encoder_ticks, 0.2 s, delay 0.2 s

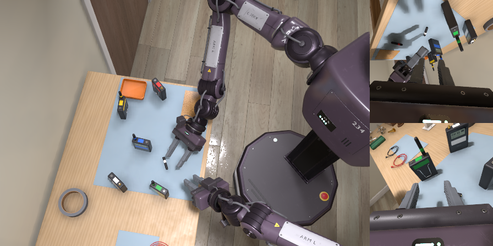R joints 57 82 -102 120 14 -23 -88, 512 -264 95, 82 25 -51, 12 -95 -27, 49. L joints 98 18 -119 92 -11 8 -113, 521 -153 169, 15 -77 -62, 94 -9 33, 26. Torso joints 721. Camera 686 40 1302, -22 -30 -93, -81 58 0
2700,2978,886,3413,2208,1787,1052,49,3163,2248,696,3091,1920,2144,765,26,721

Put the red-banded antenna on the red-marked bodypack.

2793,3043,994,3515,1682,1676,1587,29,2964,2279,806,3027,1960,2175,1033,26,721
